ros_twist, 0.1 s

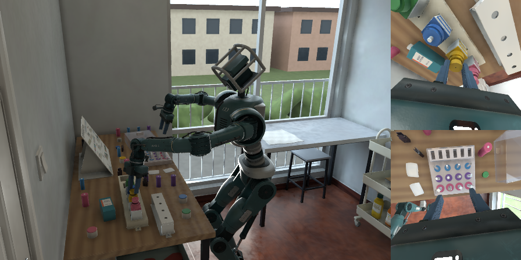R 443 -318 201, 26 -4 -96, 33 -94 13, 62. L 579 306 128, 15 17 -97, -75 66 -1, 29. Base. Camera 431 1626 853, -9 -94 -32, -100 10 1

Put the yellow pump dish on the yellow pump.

right_twist: {linear: {x: 0.000, y: 0.000, z: 0.000}, angular: {x: 0.00, y: 0.00, z: 0.00}}
right_gripper: {position: 0.062}
left_twist: {linear: {x: 0.000, y: 0.000, z: 0.000}, angular: {x: 0.00, y: 0.00, z: 0.00}}
left_gripper: {position: 0.015}
cmd_vel: {linear: {x: 0.000, y: 0.000}, angular: {z: 0.00}}
